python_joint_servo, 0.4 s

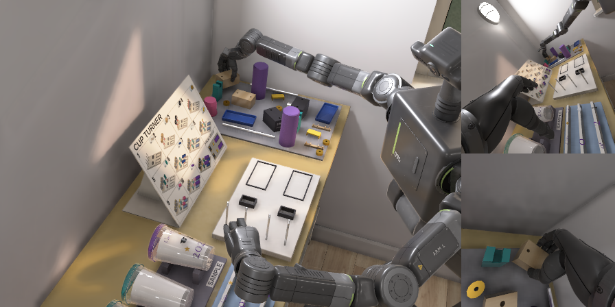R joints 41 67 -8 36 40 -58 23, 379 -844 873, 0 0 -100, 42 -91 0, 46, tips 16 17 124, 21 78 125, 4 78 125, -13 77 122, -28 73 109. L joints 76 30 -42 48 116 -97 -77, 570 178 1024, -3 -45 -89, 11 89 -45, 96, tips 15 12 123, 21 -106 124, 4 -106 125, -13 -107 122, -28 -104 102. Torso joints 276. Base. Camera 846 1007 2029, -20 -75 -63, -97 22 6
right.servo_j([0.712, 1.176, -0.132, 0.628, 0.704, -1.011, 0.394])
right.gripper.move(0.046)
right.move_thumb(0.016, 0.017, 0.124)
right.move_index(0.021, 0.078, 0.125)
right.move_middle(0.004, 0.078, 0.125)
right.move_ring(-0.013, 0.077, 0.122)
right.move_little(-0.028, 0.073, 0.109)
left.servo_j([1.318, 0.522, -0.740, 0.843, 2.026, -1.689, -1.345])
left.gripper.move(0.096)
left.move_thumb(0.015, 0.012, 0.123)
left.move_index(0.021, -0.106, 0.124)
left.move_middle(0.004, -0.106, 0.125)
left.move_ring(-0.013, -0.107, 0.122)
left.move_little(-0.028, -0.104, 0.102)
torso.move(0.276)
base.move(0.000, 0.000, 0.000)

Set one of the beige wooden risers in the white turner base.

right.servo_j([0.853, 1.263, -0.144, 0.789, 0.693, -1.249, 0.367])
right.gripper.move(0.031)
right.move_thumb(0.015, 0.047, 0.116)
right.move_index(0.020, 0.061, 0.122)
right.move_middle(0.004, 0.067, 0.123)
right.move_ring(-0.012, 0.073, 0.121)
